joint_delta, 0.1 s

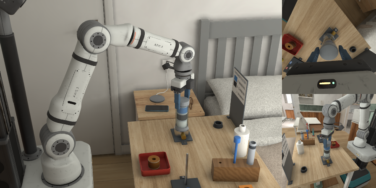R joints -15 20 94 0 66 61, 571 133 945, 1 0 -100, 72 69 1, 66. Torso joints 350. Camera 211 -1063 1612, 14 88 -45, 99 -17 -3

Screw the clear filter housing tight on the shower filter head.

R501500501500500499479
